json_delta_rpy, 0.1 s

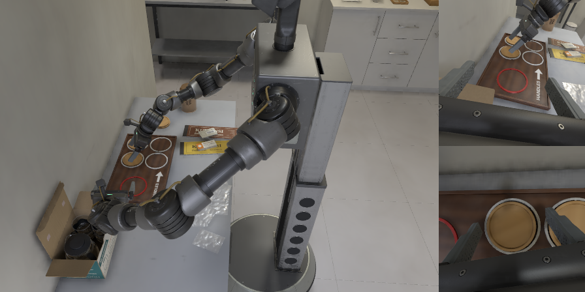R 657 -116 63, 54 13 -83, 23 -97 0, 99. L 609 201 194, 15 -93 -32, -99 -13 -7, 110. Base. Camera 176 1029 1175, 5 -74 -67, -100 -8 1

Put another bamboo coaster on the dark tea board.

{"right": {"position": {"x": -8.9, "y": -21.1, "z": 2.8}, "rotation": {"roll": 0.0, "pitch": 0.0, "yaw": -2.2}, "grip": 0.94}}
